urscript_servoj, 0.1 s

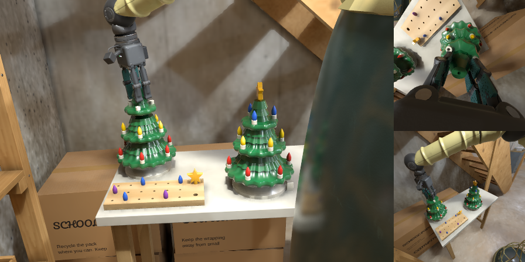R joints 121 -5 31 55 -32 -73 111, 945 36 257, 3 -11 -99, 98 18 1, 39. Torso joints 620. Base. Camera -21 276 504, 85 -37 -36, -42 -91 -6
servoj([2.1173, -0.0871, 0.5428, 0.9587, -0.5501, -1.2769, 1.9408])
rq_move(166)
set_torso([0.620])
set_base([0.000, 0.000, 0.0000])

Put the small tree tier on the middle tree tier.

servoj([2.1135, -0.0879, 0.5398, 0.9615, -0.5501, -1.2699, 1.9420])
rq_move(188)
set_base([0.000, 0.000, -0.0001])
